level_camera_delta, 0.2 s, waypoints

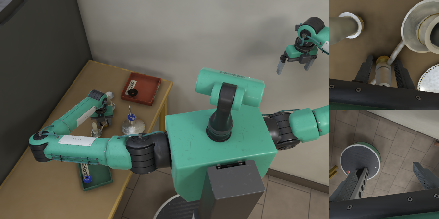R 520 976 919, 0 100 0, 98 0 17, 110. L -328 1389 935, 0 100 1, 100 0 10, 42. Base. Camera 2207, -1 81 59, 100 1 0

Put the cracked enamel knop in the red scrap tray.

R500500500500500500500 L501493500 B500500500
